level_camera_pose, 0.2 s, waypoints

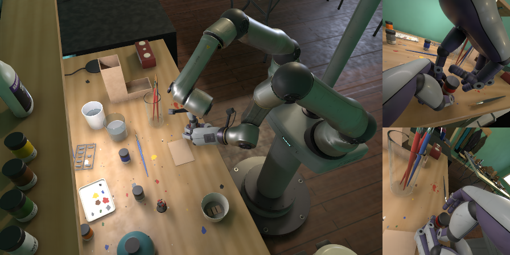R 8 827 691, 0 100 0, 0 0 100, 52, tips 16 14 137, 25 83 138, 6 82 137, -11 31 88. L 10 868 687, -31 57 76, 93 0 38, 25, tips 17 -29 136, 24 -70 137, 6 -72 138, -11 -28 70. Camera 1690, 0 79 62, 100 0 0
R502707423500600500500500600052t500500500i500500500m500500500r500500500 L503717422469557576593500538025t500500500i500500500m500500500r500500500

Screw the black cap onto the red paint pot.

R502707422499600500460500592049t501505500m500501500 L503718422469557576593500538011t502470489i499514495m500514495
